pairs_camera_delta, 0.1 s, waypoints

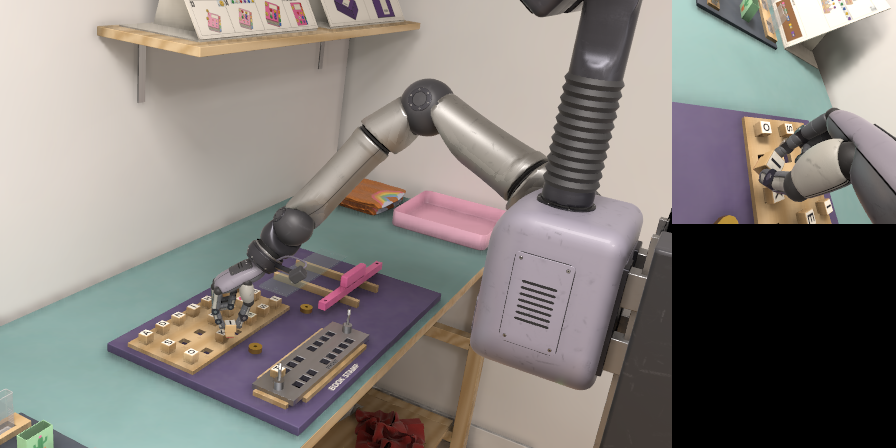R -181 168 1283, -11 93 35, -97 -2 -26, 6, tips 12 25 104, 13 51 105, 5 37 56, -9 34 51. Base. Camera 726, 11 -93 -36

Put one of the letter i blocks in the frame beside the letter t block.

position x=+17 y=+3 z=-1 rotation rx=-1.4 ry=+17.5 rz=+6.5 grip=-6 thumb thumb_x=+1 thumb_y=+13 thumb_z=-4 index index_x=+2 index_y=-12 index_z=-4 middle middle_x=+0 middle_y=+0 middle_z=-2 ring ring_x=+0 ring_y=+0 ring_z=-2 | base forward=+0 left=+1 turn_left=+0.1
